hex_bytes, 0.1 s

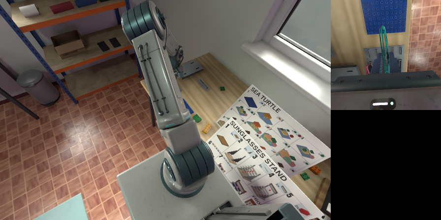R 41 710 642, 0 100 -1, -86 0 -51, 16. Base. Head -29 57. Camera 869, 0 84 54, 100 0 0

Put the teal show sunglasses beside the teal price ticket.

800800800800800800E0F699800800800800
